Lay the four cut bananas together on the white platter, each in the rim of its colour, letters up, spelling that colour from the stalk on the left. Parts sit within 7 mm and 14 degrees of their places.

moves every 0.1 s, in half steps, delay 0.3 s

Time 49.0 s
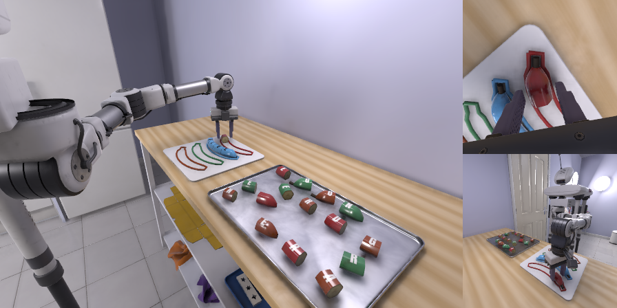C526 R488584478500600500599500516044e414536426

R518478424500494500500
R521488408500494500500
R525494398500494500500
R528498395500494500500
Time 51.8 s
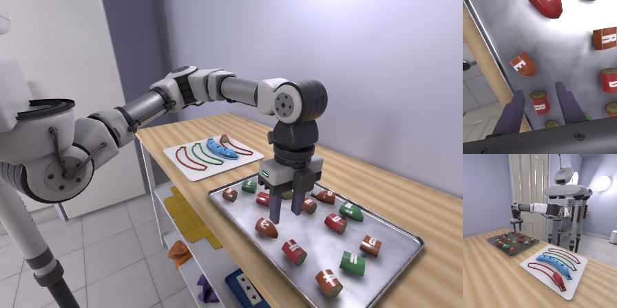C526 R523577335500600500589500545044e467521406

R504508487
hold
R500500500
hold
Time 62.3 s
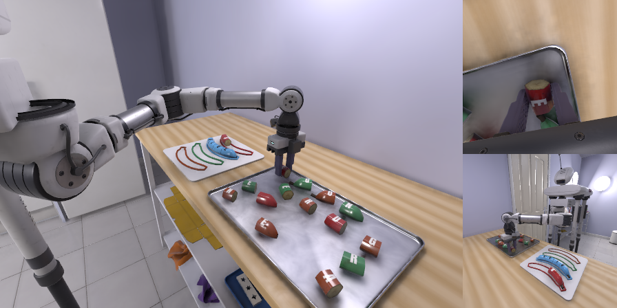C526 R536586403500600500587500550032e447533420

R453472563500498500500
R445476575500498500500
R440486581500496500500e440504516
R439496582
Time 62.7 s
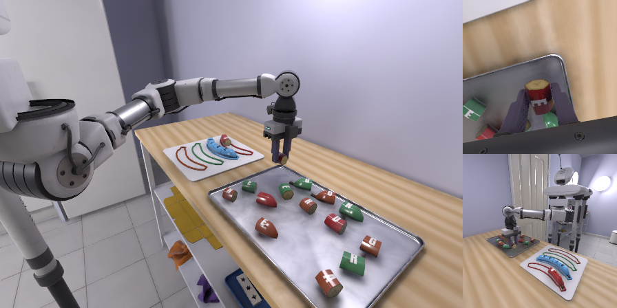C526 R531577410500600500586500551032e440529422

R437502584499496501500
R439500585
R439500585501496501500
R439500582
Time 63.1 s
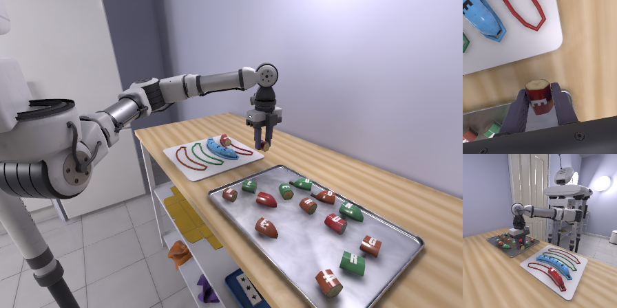C526 R519575427500600500585500552032e427530425

R440504581500496500500
R444510576
R452516567500498500500
R461518554501498501500
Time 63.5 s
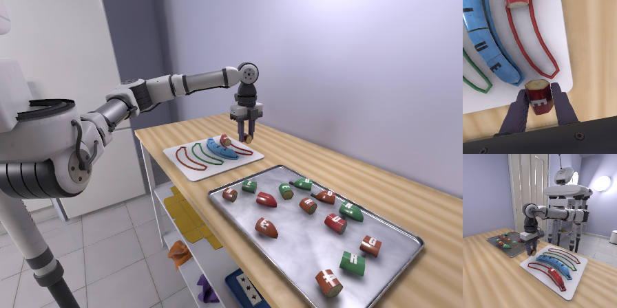C526 R505575445500600500584500555032e417531426

R471516538
R481512524
R491506513
hold
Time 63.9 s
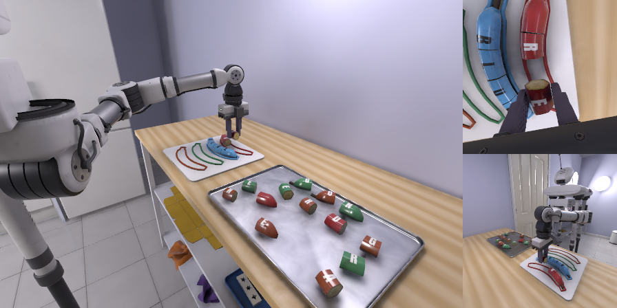C526 R496578459500600500583500556032e412532426

hold
hold
hold
R501512499
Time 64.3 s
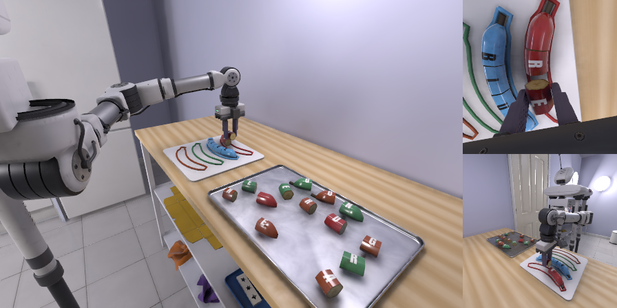C526 R494579461500600500583500556032e411533426

R501526499
R500536500
R497536503500502500500
R497530503
R499520501500502500512
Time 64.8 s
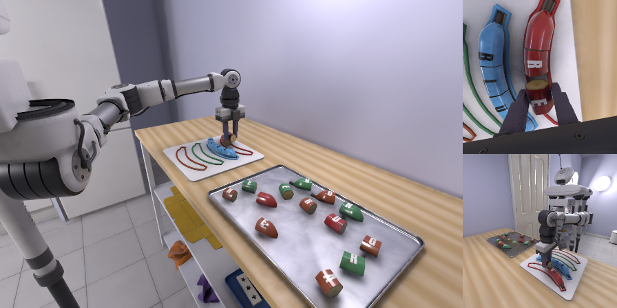C526 R494583461500600500583500556032e411535426

R499510501500500500500
R500506500500496500500
R500502500
hold
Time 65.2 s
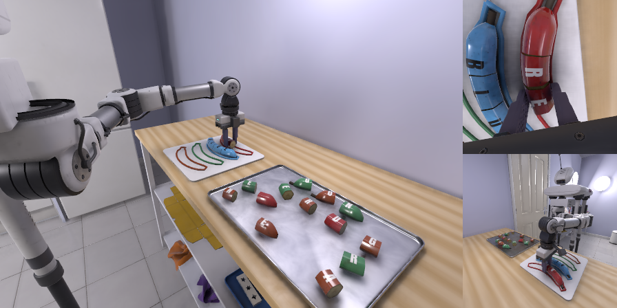C526 R494589461500600500584500555032e411537426

hold
hold
hold
R500486500
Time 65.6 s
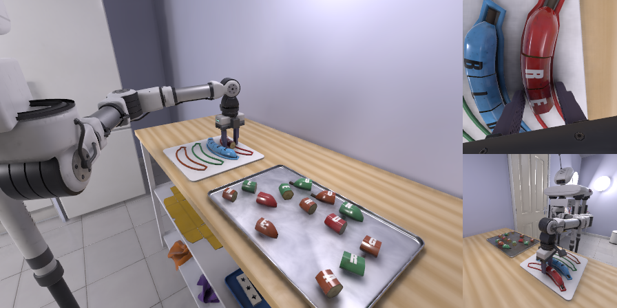C526 R494589461500600500582500557044e411538426

R500472500
R503456497
R505448491
R514454472
R525466452
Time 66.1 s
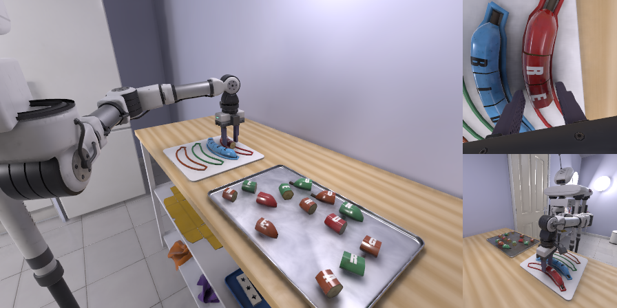C526 R494584461500600500582500557044e411535426

R536478430499502499500
R544486416
R547494410500502500500e524500500
R548498406
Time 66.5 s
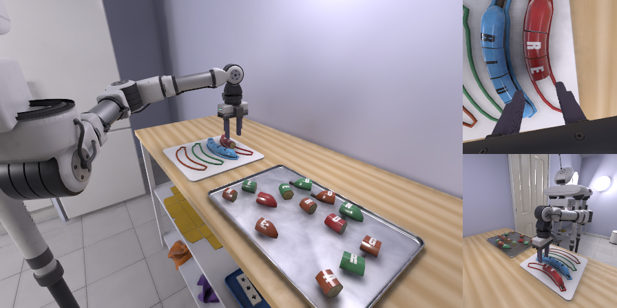C526 R499576452500600500583500556044e413531426

R548500406
R551500406500502500500
R551500406
R548500406
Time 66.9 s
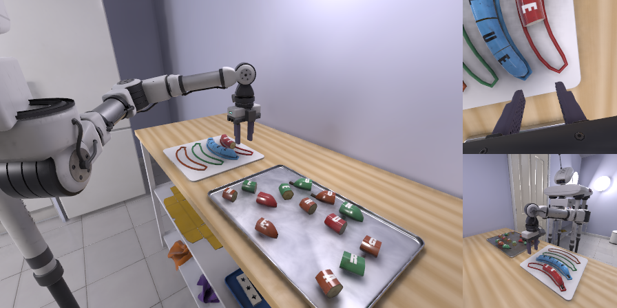C526 R509575432500600500583500555044e419530426

R548500406
R549500407499502499500
R549500407
R548500406
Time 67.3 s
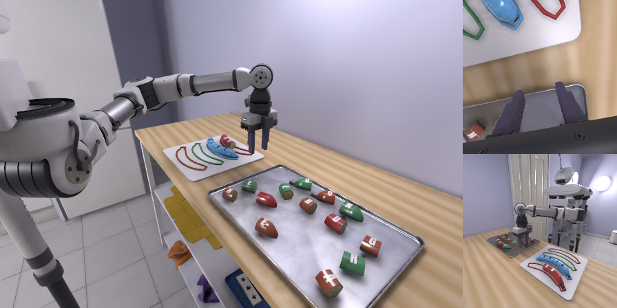C526 R519575411500600500584500555044e431528424

R549500404500502500500
R551500406
R549500407
R548500406
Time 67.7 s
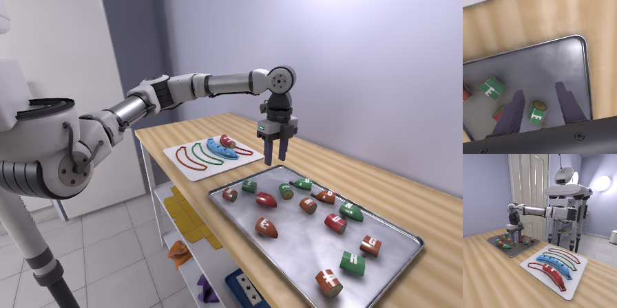C526 R530575391500600500584500554044e445527420

R548500406500502500500
R549500407
R547504410
R544510416499502499500
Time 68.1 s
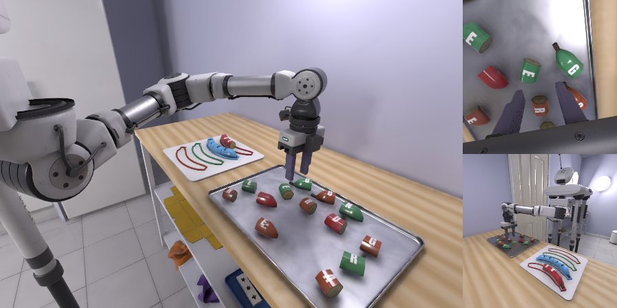C526 R540575371500600500585500553044e460525412

R539518427
R531522439e546518464
R522520455
R514514472
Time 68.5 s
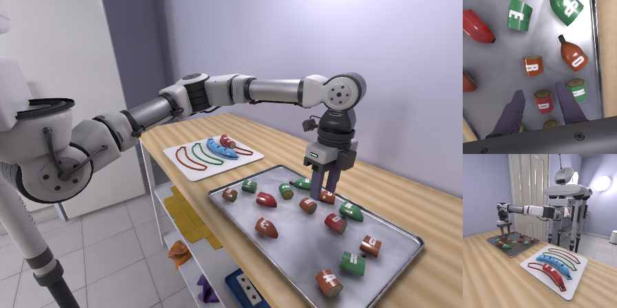C526 R550577353500600500586500552044e474526402

R506506487
hold
hold
hold
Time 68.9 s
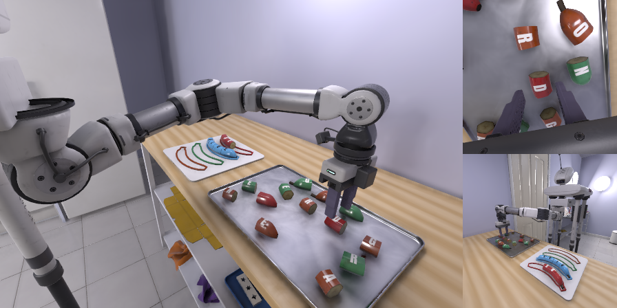C526 R553580346500600500585500552044e479528398

R501520501
R501540501
R501548501
R500540500501500499488
R500526500
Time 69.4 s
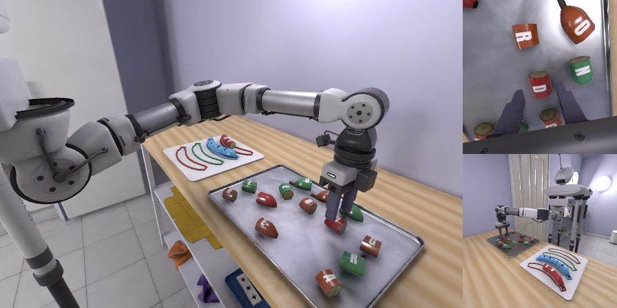C526 R553584346500600500585500552044e479530399

R500512500
hold
hold
hold
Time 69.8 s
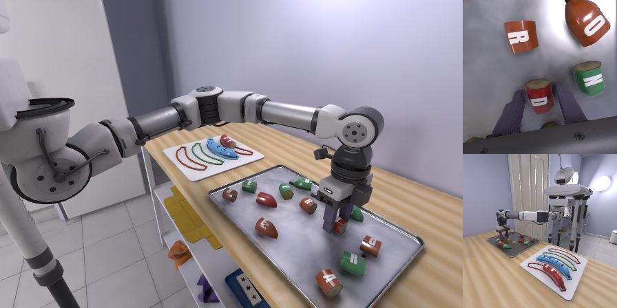C526 R553590346501600500585499552040e479533399

hold
hold
R500486500
R500470500
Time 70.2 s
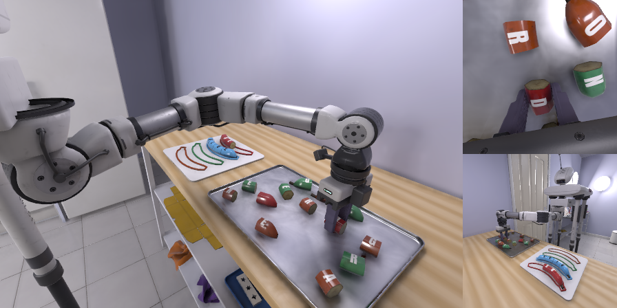C526 R553590346501600500585499552033e479533399

R500456503
R496448510
R484454529499498501500
R474464549
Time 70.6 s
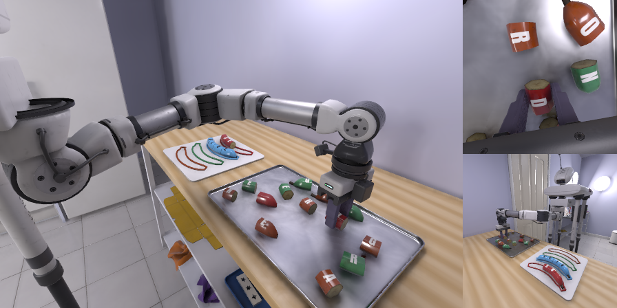C526 R553585346501600500585499552033e479530399

R464472573500496500500
R459476587500494500500
R453488593500492500500
R452496594501492501500
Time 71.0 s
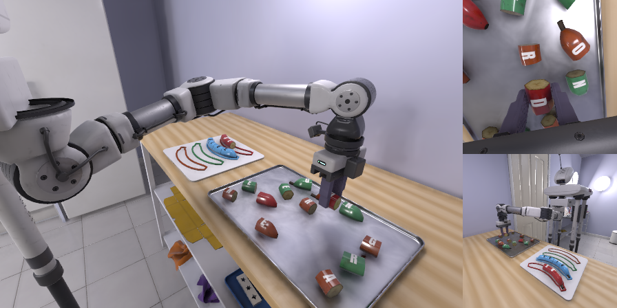C526 R548576356500600500585500553033e472526405

R452500597501494501500
R452500597500494500500
R452500597499492501500
R451500596499492501500
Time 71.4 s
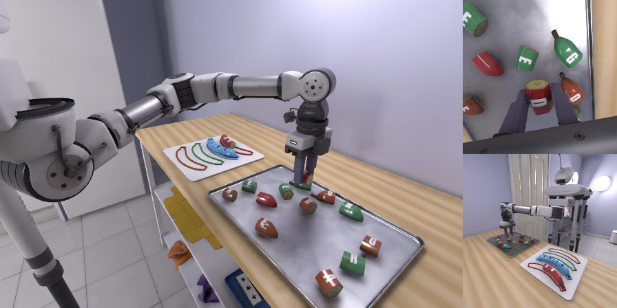C526 R538575376500600500582499558033e456526415

R452502597500494500500
R452502597501494501500e434512522
R452500597501492501500
R452498597500492500500
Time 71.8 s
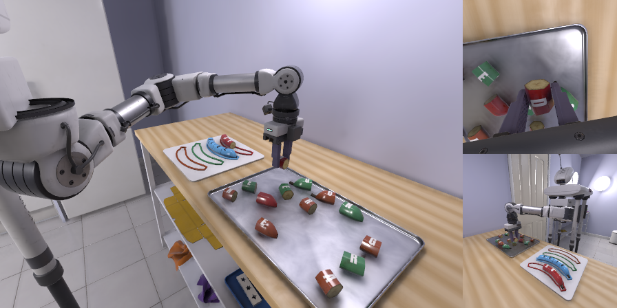C526 R528575397501600499579500562033e441527421

R451498596500494500500
R451500596500494500500
R454502596501492501500
R454502596501492501500
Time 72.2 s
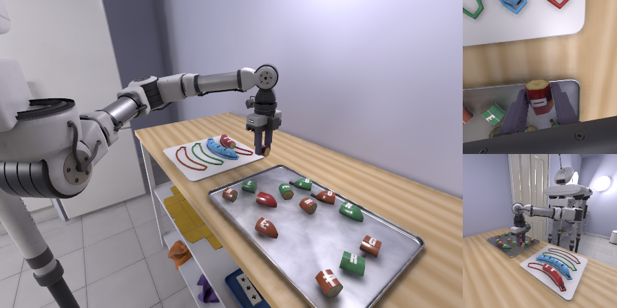C526 R518575418500600500575500566033e428529425

R453504593500494500500
R456508587500494500500
R463514577501494501500
R469518564501496501500
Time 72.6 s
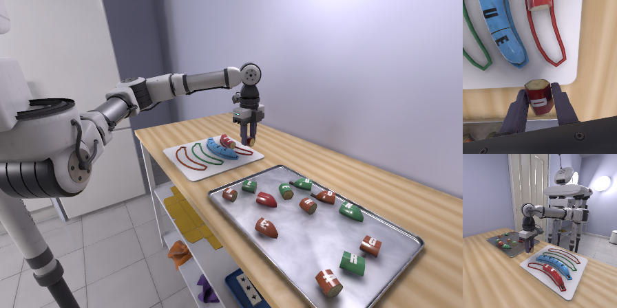C526 R508575439500600500572500569033e419529426

R478516545500498500500
R486512528501498499500
R494506513
hold
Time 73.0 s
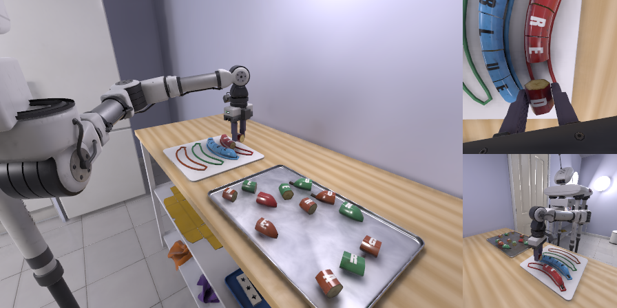C526 R501579453500600499570500572033e415531426

R500500500
hold
R500502500
R501514499
R501526499
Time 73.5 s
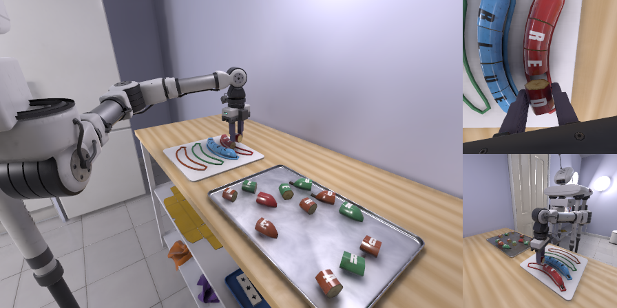C526 R500579454500600500569500572033e414532426

R500534500
R497536500
R496530502500502500500
R497520503500502500511
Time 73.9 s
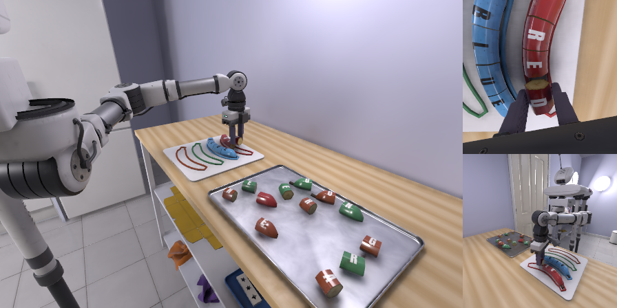C526 R500584454500600500569500572033e414534426

R499510501
R500504500500498500500
R500502500
R500500500500498500500
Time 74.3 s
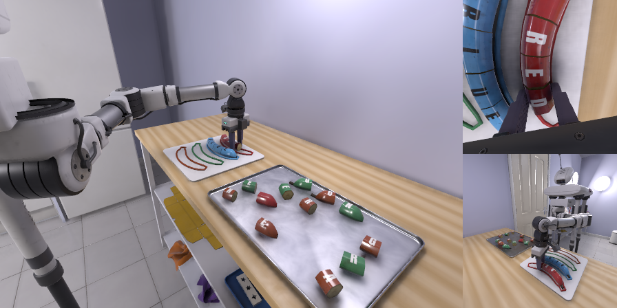C526 R500589454500600500570500571033e413536426

R500500500
hold
hold
hold
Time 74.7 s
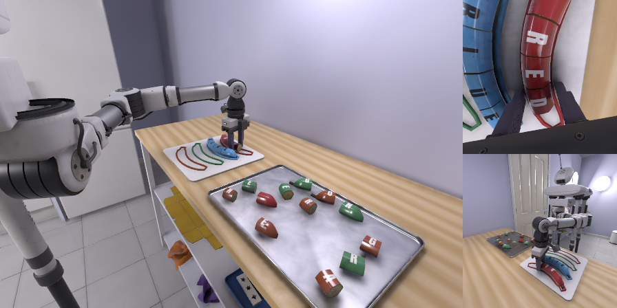C526 R500589454500600500569500572044e413537426

R500486500
R500470500
R501456496
R502450489
R507454469499498501500
R512464446499494501500
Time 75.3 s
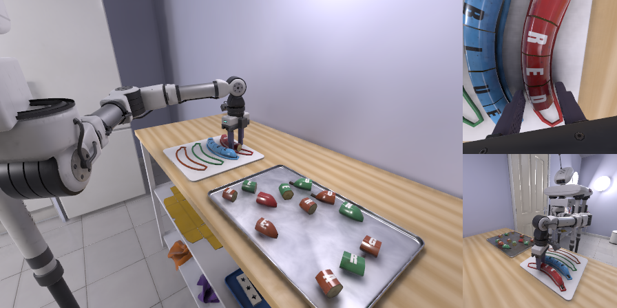C526 R500585454500600500569500572044e413534426

R516478423500492500500
R517488407500492500500e499494499
R519494396500492500500e506500500
R520498394500492500500
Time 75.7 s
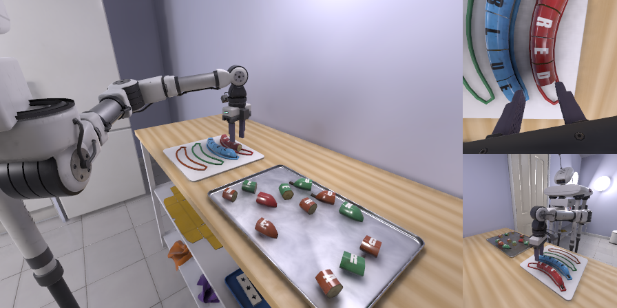C526 R501576446500600500567500574044e414529426

R520500394500492500500
R520500394497490500500
R522500393497490500500
R522500393500492500500
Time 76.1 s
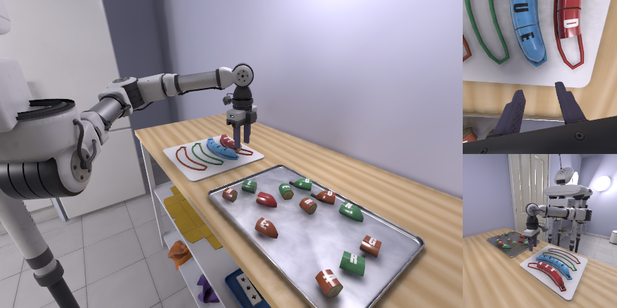C526 R505575424500600501562499578044e416528425

R522500393500492500500
R520500394499490499500
R519506399499492499500
R518510406500492500500
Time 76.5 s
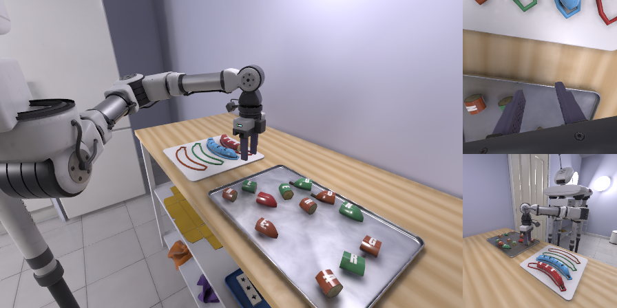C526 R510575398500600501556500583044e424525424

R516516417500494500500
R514520431499494499500
R509520451
R507514469499498501500
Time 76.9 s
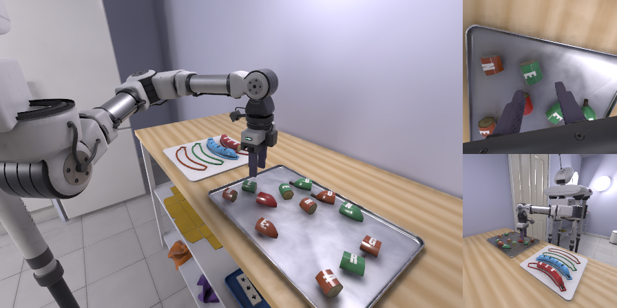C526 R514576380500600501551499586044e435523422

R504508484
hold
hold
hold
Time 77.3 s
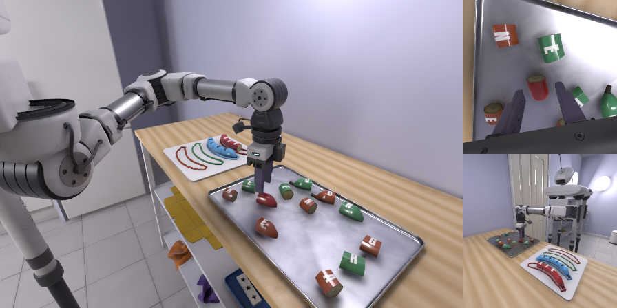C526 R516580370500600500549500587044e441524421

R503520497
R504538496
R504546496
R501540499501500499488
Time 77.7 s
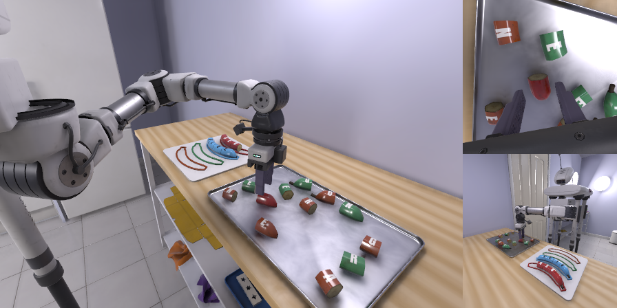C526 R516582370500600500549500587044e441525421

R500526500
hold
R500502500
hold
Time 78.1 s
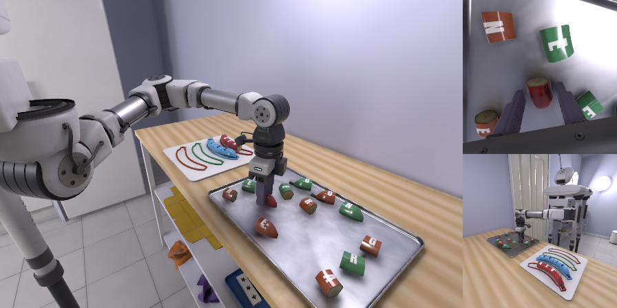C526 R516590369500600500550500587044e442528421

hold
R500486500
R500472500
R500456503
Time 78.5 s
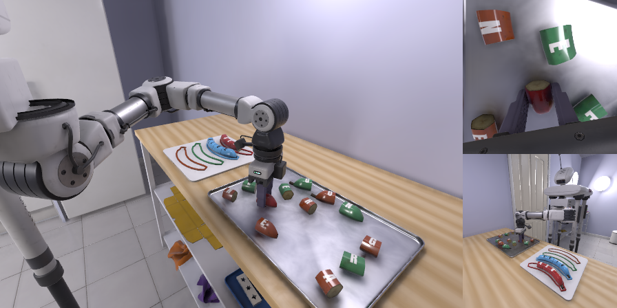C526 R516590369500600500549500587033e442528421

R499448510
R497454530
R493464553
R491472575
